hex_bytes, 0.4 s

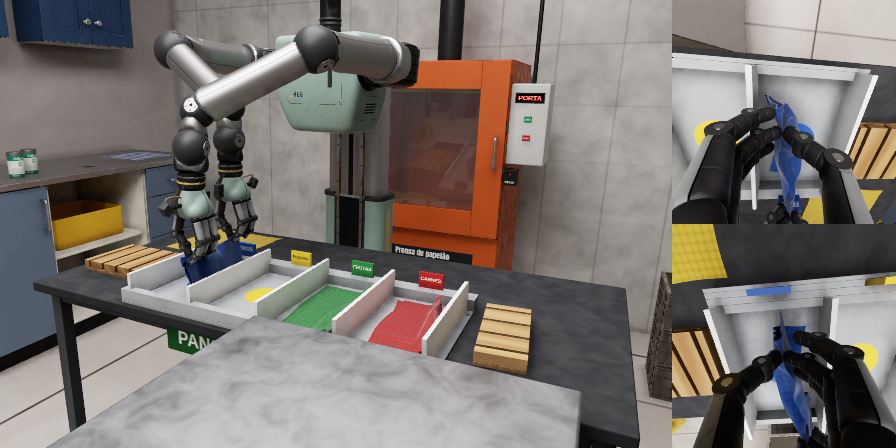R -256 354 1280, 0 100 0, 89 0 -45, 0, tips 0 -10 144, 23 18 147, 0 6 144, -23 18 147. L -315 352 1106, -6 100 3, -89 -7 45, 0, tips 0 8 144, 23 -18 147, 0 -10 144, -23 -18 147. Base. Camera 460, 0 25 97, 100 -1 0

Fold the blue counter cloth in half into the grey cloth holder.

7EF806804800800800FFF8008008008008008008008008008008008008067F1806800800800FFF800800800800800800800800800800800800800800800
